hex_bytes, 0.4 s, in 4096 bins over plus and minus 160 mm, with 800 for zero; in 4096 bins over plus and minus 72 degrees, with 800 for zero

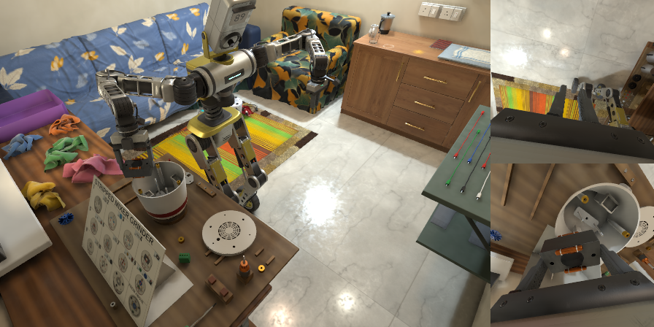R -406 661 749, 2 97 -26, 100 0 7, 94. L 312 718 1226, 0 100 0, -68 0 -73, 23. Base. Camera 927, -2 67 75, 100 3 0

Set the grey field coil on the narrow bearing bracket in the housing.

7DA90B81872E8034E73E0800800800800800800CAC800800800
